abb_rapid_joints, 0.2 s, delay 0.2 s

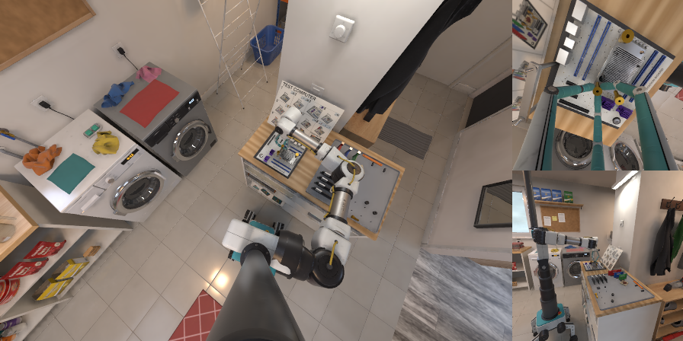R joints 80 11 -88 83 80 -88 -92, 612 59 82, 0 1 -100, -96 28 0, 14, tips 0 -13 199, 12 6 199, -11 7 199. Torso joints 424. Base. Camera 38 16 1063, 33 13 -93, 37 -93 0
MoveAbsJ [80.4,11.5,-87.8,83.2,79.7,-88.5,-91.9], vmax, fine, tool0;
g_MoveTo 13.7;
Set_thumb [0.0,-13.4,198.7];
Set_index [11.7,5.6,199.1];
Set_middle [-11.3,7.0,199.0];
Set_torso [423.9];
Set_base [0.0,0.0,0.0];

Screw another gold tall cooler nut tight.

MoveAbsJ [77.9,11.0,-84.3,82.9,77.0,-91.3,-34.1], vmax, fine, tool0;
g_MoveTo 0.0;
Set_thumb [0.0,0.0,194.2];
Set_index [-8.9,-2.4,191.2];
Set_middle [5.2,-4.9,191.4];
Set_base [-0.1,0.1,0.0];
